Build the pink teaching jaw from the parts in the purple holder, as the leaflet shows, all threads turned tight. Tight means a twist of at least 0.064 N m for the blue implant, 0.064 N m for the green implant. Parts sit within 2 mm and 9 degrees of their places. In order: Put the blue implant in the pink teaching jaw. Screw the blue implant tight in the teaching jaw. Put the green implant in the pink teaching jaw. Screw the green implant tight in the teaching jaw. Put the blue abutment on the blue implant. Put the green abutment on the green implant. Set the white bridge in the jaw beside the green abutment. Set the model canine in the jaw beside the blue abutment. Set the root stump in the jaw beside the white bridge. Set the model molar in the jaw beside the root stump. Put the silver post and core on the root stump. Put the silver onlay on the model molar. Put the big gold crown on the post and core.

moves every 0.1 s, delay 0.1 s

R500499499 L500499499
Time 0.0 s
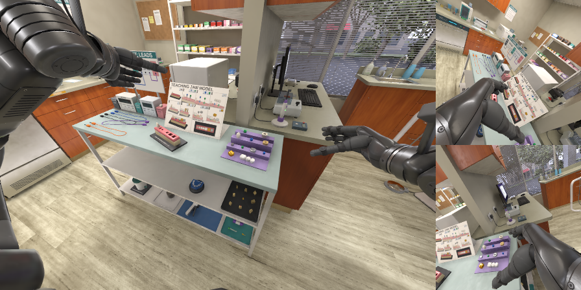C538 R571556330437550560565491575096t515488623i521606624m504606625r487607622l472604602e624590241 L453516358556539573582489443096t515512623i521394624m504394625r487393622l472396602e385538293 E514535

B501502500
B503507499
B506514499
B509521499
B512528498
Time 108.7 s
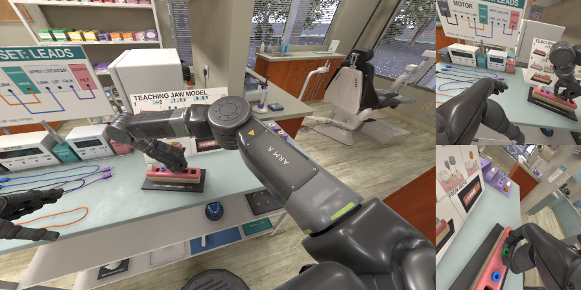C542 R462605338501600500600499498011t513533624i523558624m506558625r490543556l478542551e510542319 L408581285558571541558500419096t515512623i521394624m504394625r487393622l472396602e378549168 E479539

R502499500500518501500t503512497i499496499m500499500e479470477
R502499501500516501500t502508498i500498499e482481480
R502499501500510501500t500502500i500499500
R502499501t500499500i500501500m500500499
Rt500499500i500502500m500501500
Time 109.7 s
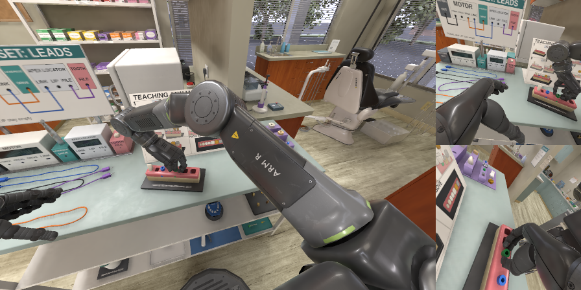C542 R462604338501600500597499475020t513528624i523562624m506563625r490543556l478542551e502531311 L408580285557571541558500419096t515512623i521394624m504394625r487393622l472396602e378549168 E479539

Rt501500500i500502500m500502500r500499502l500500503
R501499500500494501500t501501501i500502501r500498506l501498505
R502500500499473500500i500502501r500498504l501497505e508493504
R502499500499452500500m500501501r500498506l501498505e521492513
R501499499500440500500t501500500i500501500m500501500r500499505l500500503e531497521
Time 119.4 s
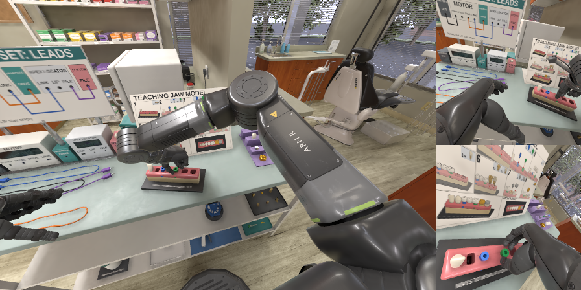C542 R462606338500600499561500579023t514528624i524565625m506565625r490540565l478539559e521530323 L408581285557571541558500419096t515512623i521394624m504394625r487393622l472396602e378548168 E479539

hold
R500500500t501500500
R499500499t501503500i500498500m501497500r500500501
Rt501505500i500496500m501495500
Rm500495500
R500501500t501505500i500496500m500495500
Rt501505500i500496500
Rt502511497i499496499m500495498r500500499l501500499
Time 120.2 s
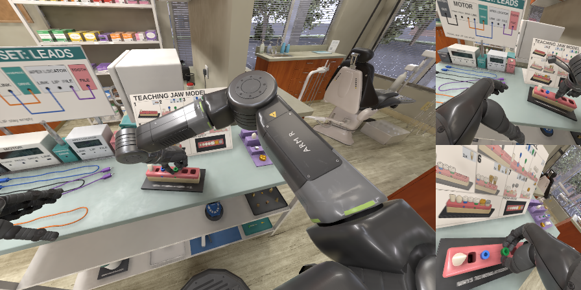C542 R462605337500600499561500579016t514531625i524562625m506560626r490540566l478539559e520530323 L408581285557571541558500419096t515512623i521394624m504394625r487393622l472396602e378548168 E479539

R501501501t503520493i498492497m499491495r500500497l501500497
Rt503521492i498491497m499490495
R501501501501503500500t502517494i499492497m499491496r500500497
R500500501501521500500t503518494i499491497r500500497l501501498e491522500
R500500501500541500500i498491497m500490496l501501498e483545501
R501500502499555500500m500491496r500500497l500501498
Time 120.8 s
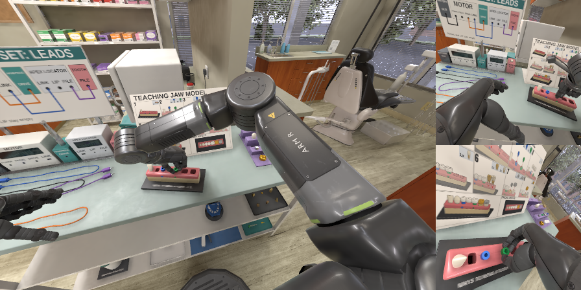C542 R461606337500600500568500574011t513534624i524560625m506559625r490540562l479539556e519533323 L408581285557571541558500419096t515512623i521394624m504394625r487393622l472396602e378548168 E479539

R502500502500556500500t506517494r500500497l500500498e475525491
R502500500500544500500t508514496i499495499m500492497l500500498e480505490
R502500499500530500500i499497499m500492497r500501497l500501498e485498492
R502501498500521500500t511513496l500501498e486487490
R501501498500519500500t512513497m499492497e481472483
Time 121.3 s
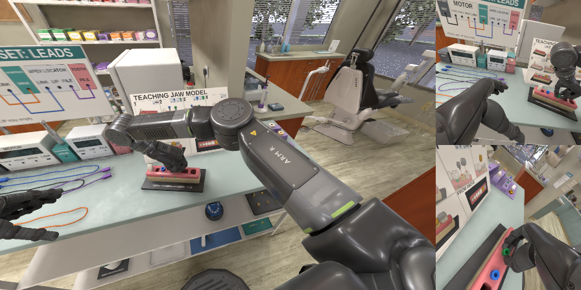C542 R462605338500600500600500507010t508534624i524557625m507560625r490540559l479540553e510543319 L408581285558571541558500419096t515512623i521394624m504394625r487393622l472396602e378548168 E479539

R501501500500519500500t511512497r500501499l500501499e478468478 Le501500500
R501500502500519500500t510511497i498494498m499496498e479475477
R501500503500514501500i498495498m500498499e484486484
Rt509508498
Rt504503500i500498500m500499500
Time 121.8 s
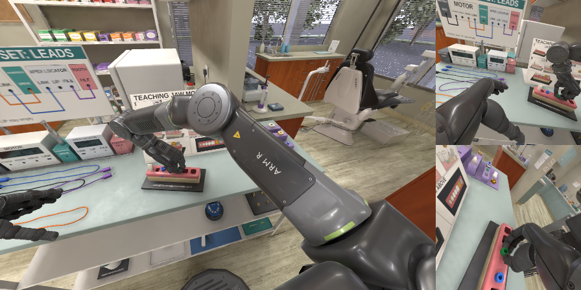C542 R462606337500600499598500478008t510535623i524560625m506556624r490542557l478542551e502532312 L408581285557571541558500419096t515512623i521394624m504394625r487393622l472396602e378548168 E479539

Rt500499500i501500500m500499500
Ri500501500m500501500
Rt501498500i500502500m500502500
R501500502501500500500t502498500i500503500m500503500
Rt502495500i500505500m500505500r500500501
Rt505494500i500507500m500508500r500499504l500500503
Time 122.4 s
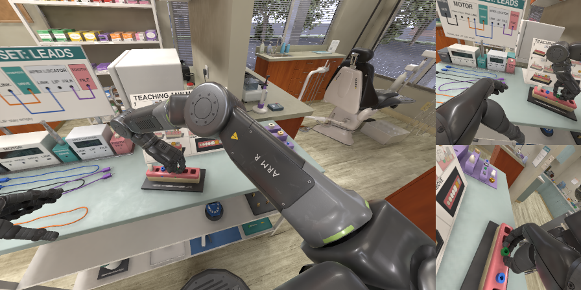C542 R462606337500600500597500476013t509533624i524562625m506559624r490542557l478542551e501531311 L408581285557571541558500419096t515512623i521394624m504394625r487393622l472396602e378548168 E479539

Rt506494501i499507501m500509501l501498505
Rt506495501m500505501r500497504l501497504
R501500500500499500500t505496501m500501501r500499505l501498504
R502500500500483500500i500497500l500500503e505499505
R502501500499462500500t501502500i500497499m500499500r500501504l500500503e516496511
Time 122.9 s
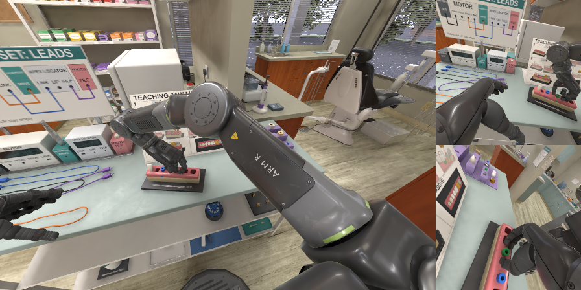C542 R462606338500600500598500478027t516526624i523569626m506566625r490539563l479539557e501531311 L408581285557571541558500419096t515512623i521394624m504394625r487393622l472396602e378548168 E479539

R502501500499447500500t499508499i500496499m500498499r500501500l500500501e526499519
R501501501500443500500t498513497i500494498m500496498r500500497l500500498e531506523
R500501501500443500500e536512525
R500500500501444500500t498507498r500500497e536507521
R501499500501459500500t497494501i501503501m500503501r500500502l500499503
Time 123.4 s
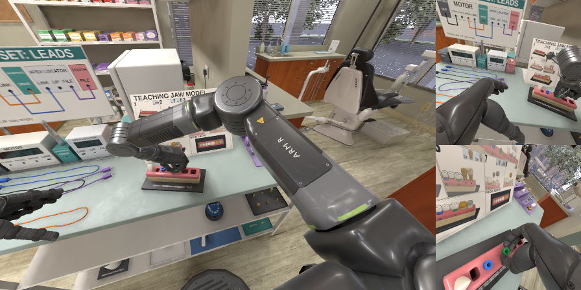C542 R462606338500600499581500559015t518533623i523563624m506562624r491540562l479540556e514532319 L408581285558571541558500419096t515512623i521394624m504394625r487393622l472396602e378548168 E479539

R502499499500479500500t496492502r499501504l500499503
Rt495492502
Rt496494501m500501501r500500502
hold
Rt500505500i500497500m500497500
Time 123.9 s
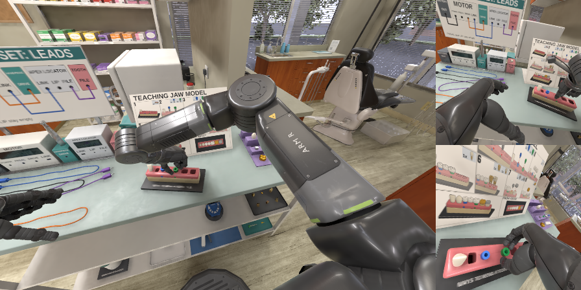C542 R461606337500600500561500579024t514527625i524566625m506566625r490540566l478539559e520532323 L408581285557571541558500419096t515512623i521394624m504394625r487393622l472396602e378548168 E479539

Rt501506500i500496500m500495500
hold
Rt501507499i500496500m500496500
Rt501505500i500496500m500496500
Ri500496500m501500500
Rt501509497i499497499m500496498r500500499
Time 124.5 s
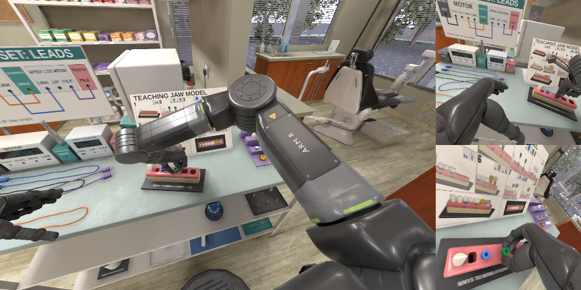C542 R461605337500600500561500579014t514532625i524561626m506560626r490540566l478539559e520532323 L408581285557571541558500419096t515512623i521394624m504394625r487393622l472396602e378548168 E479539

Rt503520492i498493497m500491495r500500497l501501498
R501501501500508500500t503521491i498492496m499490495
R501500501501527500500t503520493i498491497m499490496r500500497l501501497e487520498
R501500501501546500500t504524491i498489496m499488495r500500497e480542498
R501500501500556500500t506525491l500500498e477538494
R502500501499553500500t507524491r500500497l500500498e477518490
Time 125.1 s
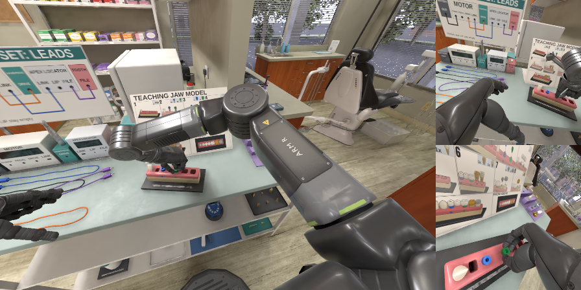C542 R461606337500600500582500557010t512535624i524560625m506560625r490540562l479540556e516539323 L408581285557571541558500419096t515512623i521394624m504394625r487393622l472396602e378548168 E479539

R502500500500540500500t508521492i498492497r500500497l500500498e482500489
R502500499500526500500t511517495i499496499m500491497l500501498e487494491
R502500497500520500500t513516495r500501497l500501498e485484489
R502501497499518500500t515516495i499498499l500501498e480472483
R502500499500519500500t514515495l500501498e478469478 Le501499500
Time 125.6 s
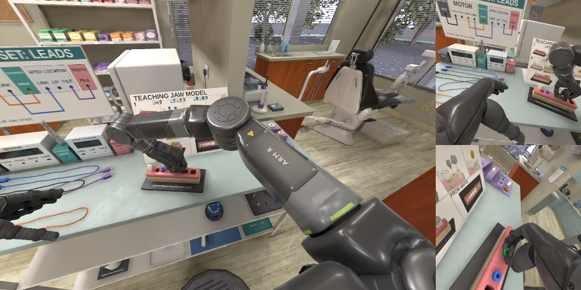C542 R462606337500600499600499498009t508535623i524558624m506560625r491540558l479541553e508541318 L408581285557571541558500419096t515512623i521394624m504394625r487393622l472396602e378548168 E479539

R502500502501518501500t512513496m500497498r499501499e479477480
R502500503501512501500t511512497i498493498m500500499
Ri498493498r499501499
Rt512513496i498492498m500498499r500502499
R502500503
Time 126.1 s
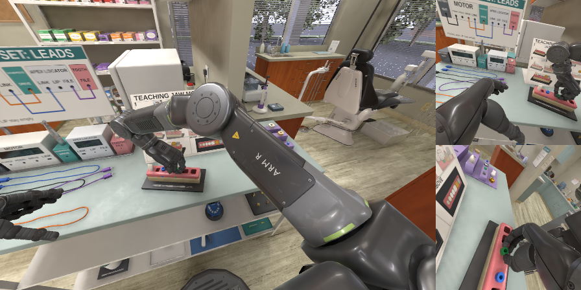C542 R462606337500600500597500477008t510536623i524561625m506556624r490542556l478542551e502532312 L408581285557571541558500419096t515512623i521394624m504394625r487393622l472396602e378548169 E479539

hold
Rt512512496
Rt511510497i498494498m500499500
Rt505505499i499497499
Rt501500500i500501500m500500499
Rt500499500m500501500
Rt501498500i500502500m500502500
Rt502498500i500503500m500503500
Rt502497500i500504500m500504500
Rt505494501i500506501m500507501r500499502l500500502
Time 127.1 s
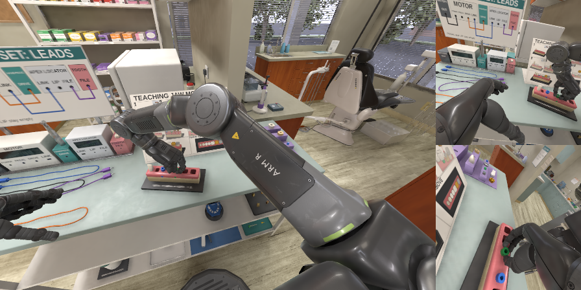C542 R462606337500600500597500476013t509533623i524562625m506559624r490543556l478542551e502532312 L408581285557571541558500419096t515512623i521394624m504394625r487393622l472396602e378548168 E479539

Rt507493501i500507501m500508502r500498506l500499503
Rt507493501i499506501m500505501r500498504l501497504
Rt506495500i499505500r500498507l501498505
R501496500i500499500l500500503
R501488500i500496499r500499505l500500503
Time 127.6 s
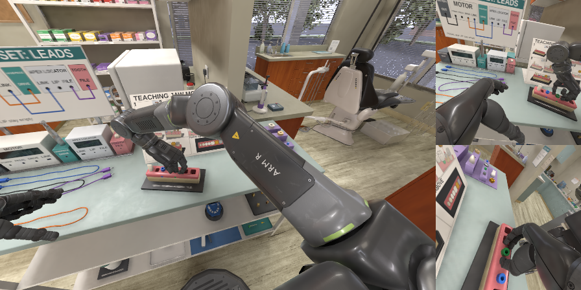C542 R462606338500600500597500476027t516526624i523570626m506566625r490540563l479539556e502532312 L408581285557571541558500419096t515512623i521394624m504394625r487393622l472396602e378548168 E479539

R501479500t499505500i500497500m500498500r500500502l500500502
R501474500t498514497i499495498m500495498r500501499l501500500
R502475500t497500500i500501500m500501500r500500501l500500501
R502479500t499504499i500496499m500498499r500500499
R501487499t499494502i501501501m500503501r500500501
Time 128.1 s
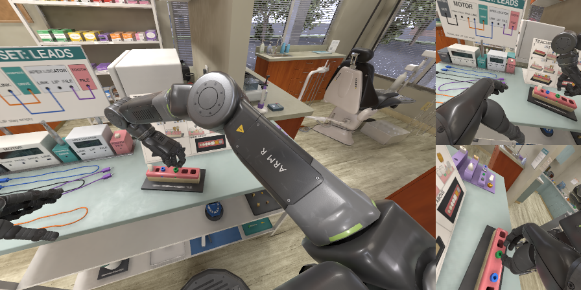C542 R462596338500600500597500476019t516532623i523566625m506564624r490540565l479540558e503527311 L408581285557571541558500419096t515512623i521394624m504394625r487393622l472396602e378548168 E479539

R501494500m500501501
hold
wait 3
Rt500495501i499507502m500496497
Rt500483502i497521503m499483484
Rt500469501i496532501m499479467
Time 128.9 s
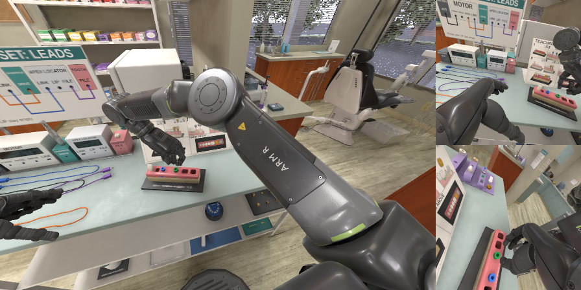C542 R462594338500600500597500476024t515527625i524567626m506565625r490540566l478539559e503526311 L408581285557571541558500419096t515512623i521394624m504394625r487393622l472396602e378548168 E479539

Rt500466498i493531497m500482459
Rt500475496i494520495m501495469
Ri495509497m501499484
Rm501499494
Rm500500495
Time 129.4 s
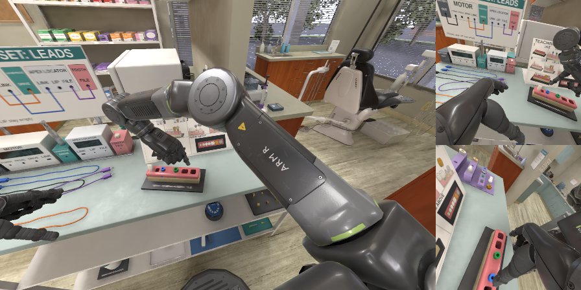C542 R462594338500600500597500476069t515489623i516602625m506544579r490540566l478539559e503526311 L408581285557571541558500419096t515512623i521394624m504394625r487393622l472396602e378548168 E479539

hold
hold
R508492502500498500500t500510502i500495502e506496504
R516486505500495500500t500516502i500490502e518491510
R532487512500490500500t500516499i500488501e536489520 Le501503499
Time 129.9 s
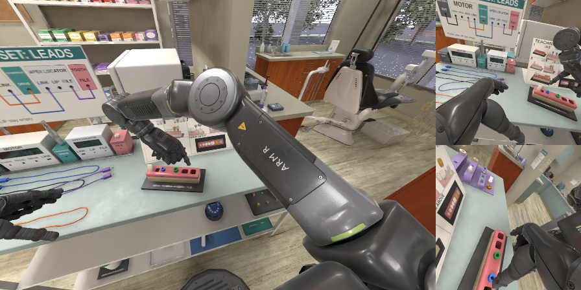C542 R462593338500600500597500477070t515489623i515604624m506544574r490540566l478539559e504525311 L408581285558571541558500419096t515512623i521394624m504394625r487393622l472396602e378548168 E479539

R545493517500485500500t500511495i500488497e548490525
R554499520500483500500t500509489i500490493e553485521
R556499521500482500500t501510484i500489485e552481514
R557499521500481500500t501509487i501489485e553480509
R557499521500481500500t501512492i501490489
